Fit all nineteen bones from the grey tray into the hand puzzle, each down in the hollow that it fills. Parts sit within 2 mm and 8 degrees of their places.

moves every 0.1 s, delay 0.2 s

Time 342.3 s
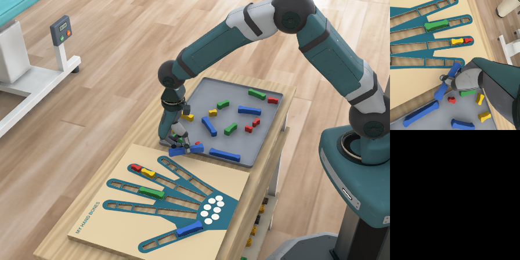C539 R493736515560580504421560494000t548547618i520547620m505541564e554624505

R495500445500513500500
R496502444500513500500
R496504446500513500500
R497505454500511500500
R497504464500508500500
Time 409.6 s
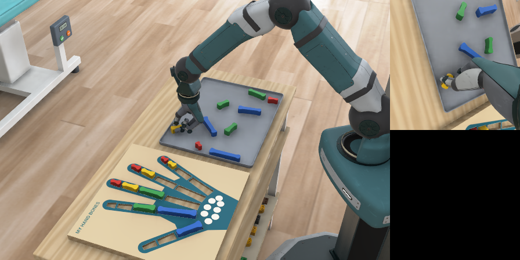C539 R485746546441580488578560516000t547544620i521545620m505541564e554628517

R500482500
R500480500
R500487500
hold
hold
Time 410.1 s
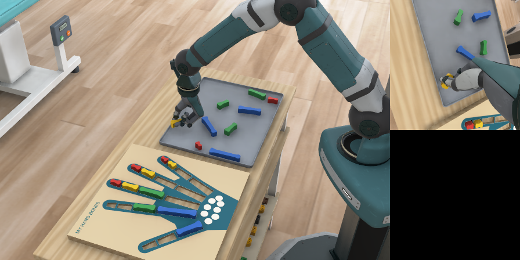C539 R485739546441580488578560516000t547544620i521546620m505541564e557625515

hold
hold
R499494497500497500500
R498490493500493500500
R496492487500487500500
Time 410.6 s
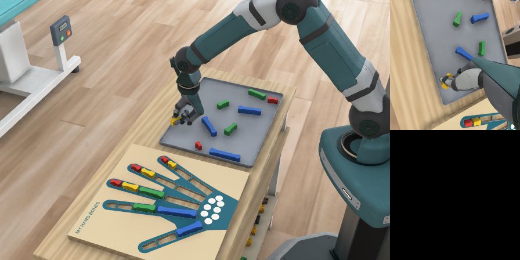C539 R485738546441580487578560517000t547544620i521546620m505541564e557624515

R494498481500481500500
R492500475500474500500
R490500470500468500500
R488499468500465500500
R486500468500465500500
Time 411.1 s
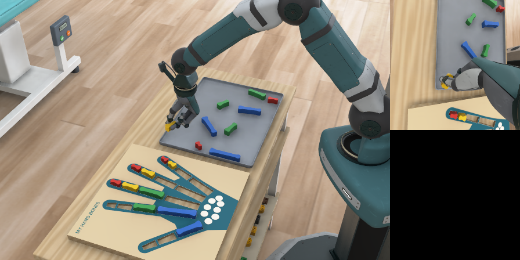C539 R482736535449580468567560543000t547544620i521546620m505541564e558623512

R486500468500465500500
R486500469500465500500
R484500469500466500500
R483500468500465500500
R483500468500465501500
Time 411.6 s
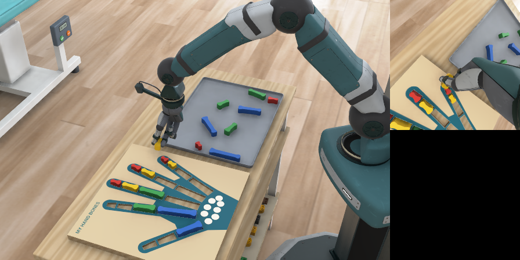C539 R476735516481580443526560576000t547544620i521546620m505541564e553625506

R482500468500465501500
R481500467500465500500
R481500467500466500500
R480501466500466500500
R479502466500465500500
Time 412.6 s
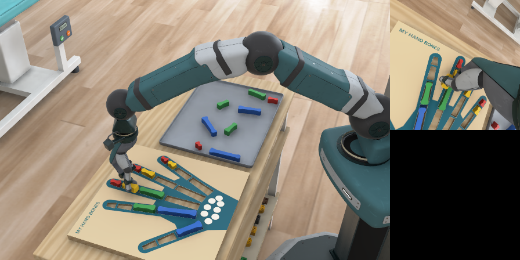C539 R459737480550580467434560544000t547544620i521546620m505541564e537643491

R494502490500491501500
R496502494500495500500
R497502495500496500500
R498502496
R499503498500499500500
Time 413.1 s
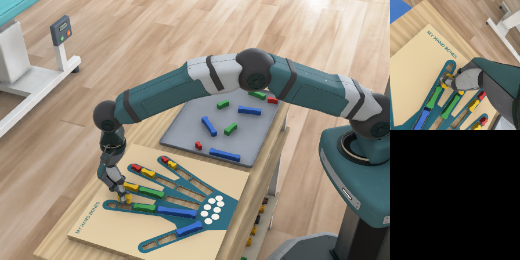C539 R455739473557580479425560528000t547544620i521546620m505541564e533651486

R500502499
R500501499
hold
hold
hold
R500501503500499500500
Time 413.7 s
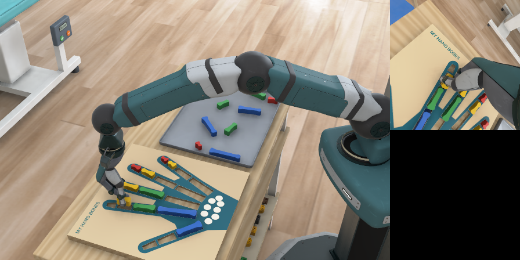C539 R455740472557580480425560527000t547544620i521546620m505541564e532653485

R500502504
R500503502
R500503499
R500503498
R500504498
R500504499
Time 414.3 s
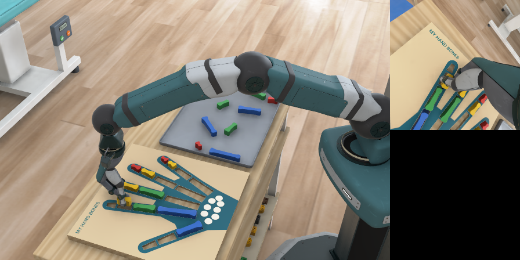C539 R455741473557580481425560526000t547544620i521546620m505541564e532653486

R500504499
R500504500
R500504500
R500504500
R500504500
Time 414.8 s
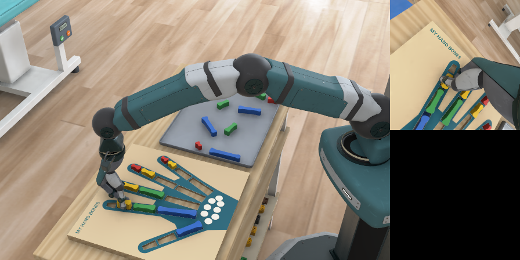C539 R455743472557580481425560526000t547544620i521546620m505541564e531654485

hold
hold
hold
Rt502494500
Rt501492500i500498499
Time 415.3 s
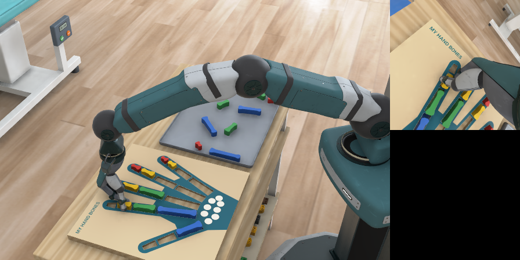C539 R455744472557580481425560526000t547544620i521546620m505541564e531655485

Rt502490500
Rt501496500
Rt505503499i500501500
Rt506506498
Rt506505498
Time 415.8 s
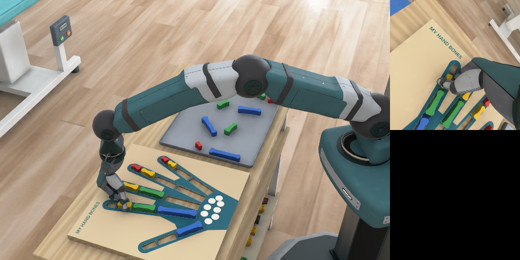C539 R455744472557580481425560526000t548535620i521544619m505541564e531655485

hold
hold
R501495501t500501500
R501488502500499500500
R502483504500497500500
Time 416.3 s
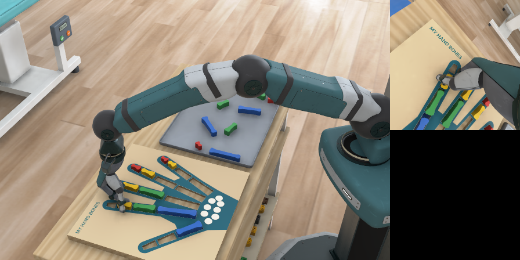C539 R455744472557580481425560526000t555541618i521545619m505541564e531655485

R504482507500493500500
R508488512500486500500
R513496519500478500500
R517499526500470500500
R521500530500465500500
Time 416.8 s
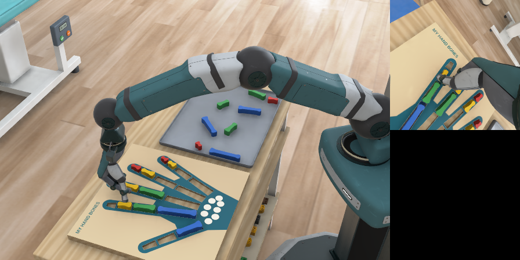C539 R457737476559580487422560517000t555542618i521545619m505541564e533649487

R524499531500462499500
R525499531500461499500
R525500531500460500500
R526500530500461500500
R527499529500461500500
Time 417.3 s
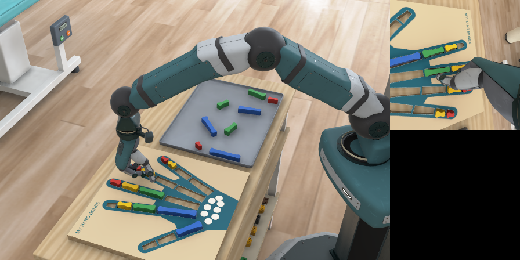C539 R468737493554580526428560466000t555542618i521545619m505541564e539640492

R528499529500461499500
R530501529500461499500
R531502529500461500500
R532504529500461500500
R532506529500462499500
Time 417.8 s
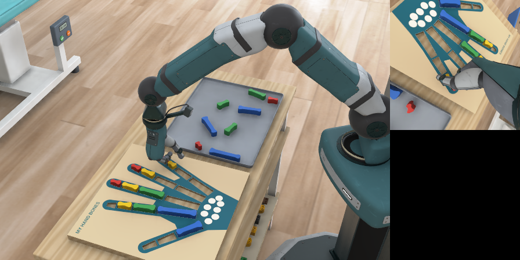C539 R481737511522580556470560426000t555542618i521545619m505541564e548628498

R527507525500467499500
R522506520500474499500
R515504514500483500500
R509503508500490500500
R504502503
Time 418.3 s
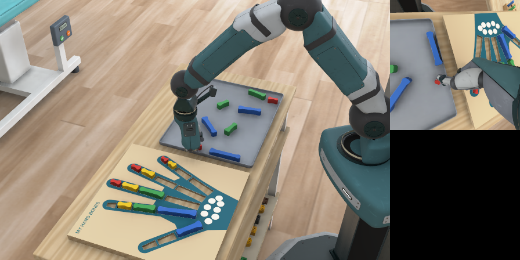C539 R495740526484580558521560423000t555542618i521545619m505541564e557621503

hold
hold
hold
hold
R500505501t500499500
R500510501500499500500
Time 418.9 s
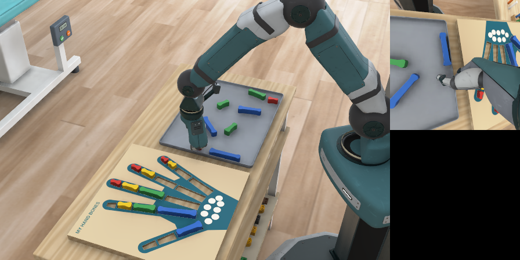C539 R497741528479580557527560425000t555542618i521545619m505541564e559620504

R500511500
R500509500t500499500
R500506500t500499500
R500504500t500499500
Rt500499500
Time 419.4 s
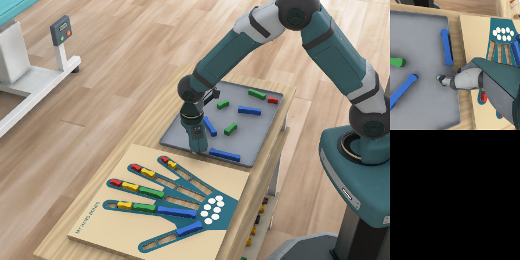C539 R497746528479580556528560425000t555541618i521545619m505541564e556622505

Rt500499500
hold
hold
Rt497503500i500500501
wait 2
Rt497503500i500501500
Rt497503500
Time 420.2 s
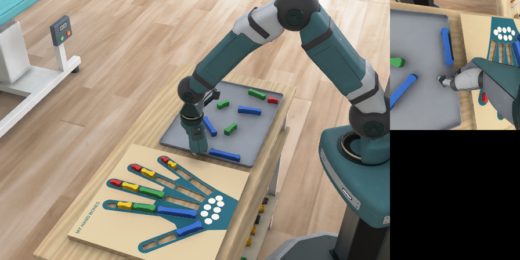C539 R497746528479580556528560425000t552542618i520544620m505541564e556622505

hold
Rt497503500
Ri500502501
Rt497502500
Rt497501500
hold
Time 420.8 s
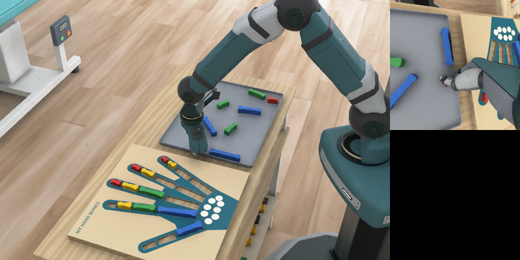C539 R497746528479580556528560425000t548545618i520544619m505541564e556622505

Rt497501500
Rt497503500
hold
Rt497503500
hold
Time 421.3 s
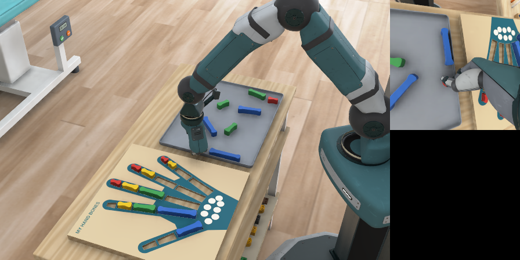C539 R497746528479580556528560425000t545547618i520545619m505541564e556622505

R499500500t498501500i500500501
R500495500
R500489500
R500482500
R500480500
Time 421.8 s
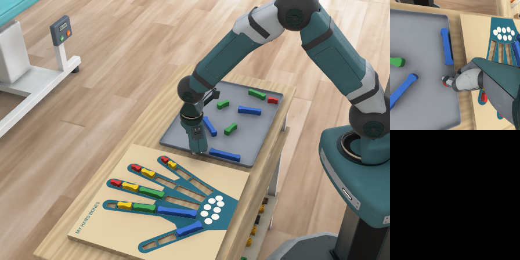C539 R497745528479580556528560425000t544548619i520545620m505541564e556622505

R500487500t499501500
R500495500
hold
hold
R497495497500503500500
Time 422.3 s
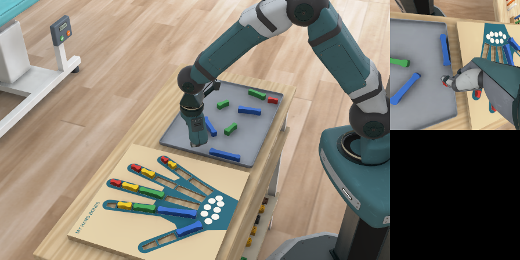C539 R497738528479580556528560425000t545548619i520545621m505541564e560619504

R492490494500507500500
R485493489500514500500
R478498484500520500500
R470500477500527500500
R466500473500533500500
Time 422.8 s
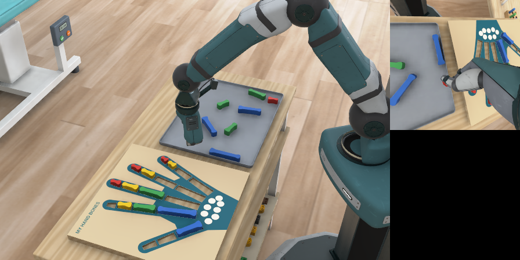C539 R494735525485580558519560423000t545548619i520545621m505541564e559619502

R464500471500535500500
R463501471500536500500
R464501472500536500500
R465500472500536501500
R466500472500535501500
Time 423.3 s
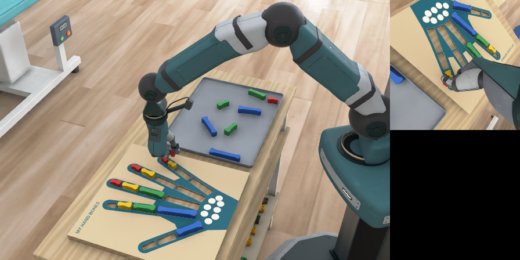C539 R477735510522580556472560425000t545548619i520545621m505541564e546630497

R468501472500536501500
R468501472500536501500
R469501471500536501500
R470503471500536500500
R471505471500535500500
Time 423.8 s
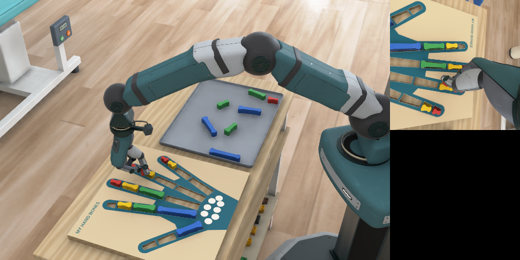C539 R461735493552580530431560460000t545548619i520545621m505541564e535646492

R475505475500530501500
R482504480500523501500
R488504486500516500500
R492503491500510500500
R495502495500506501500
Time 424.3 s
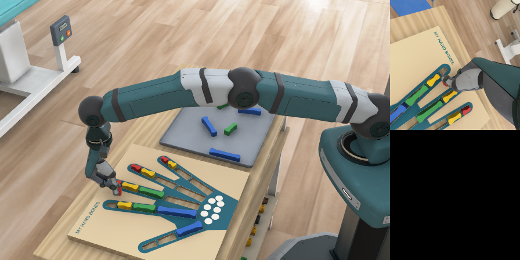C539 R447737477560580496420560505000t545548619i520545621m505541564e527666487

R497502496500504501500
R498503497500502500500
R499503498500501500500
R499502499
R500501499
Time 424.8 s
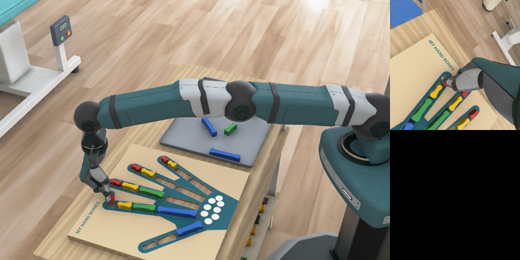C539 R445739474559580489421560514000t545548619i520545621m505541564e526673486

hold
hold
hold
R500500502500498500500
R500500503500495500500
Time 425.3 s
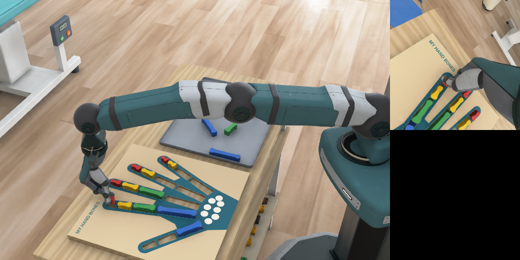C539 R444740473559580489421560515000t545548619i520545621m505541564e526673485

R501502502
R501503499
R500503498
R500504498
R500504499
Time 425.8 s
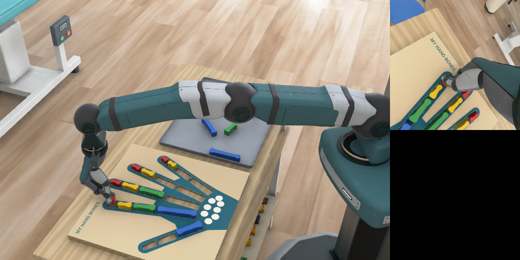C539 R445740474559580492421560511000t545548619i520545621m505541564e526674486

R500504499
R500504500
R500505500
R500505500
R500504500
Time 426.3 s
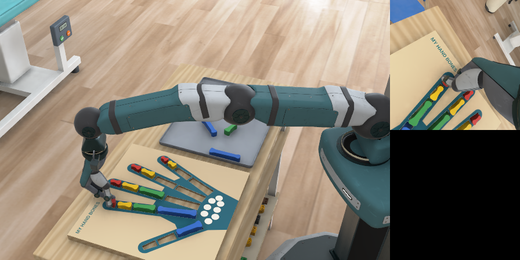C539 R445743473559580491421560511000t545548619i520545621m505541564e525675485

R500502500
hold
hold
Rt513490499i500500498
Rt515484500i501501498
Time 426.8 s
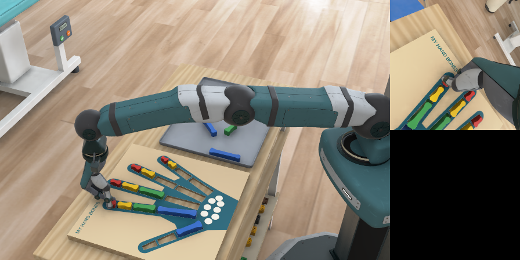C539 R445744473559580491421560511000t545548619i520545620m505541564e525675485

Rt515485500i501502499
Rt508499498i500501501
Rt500506498
Rt497508499
Rt495505500i500499500
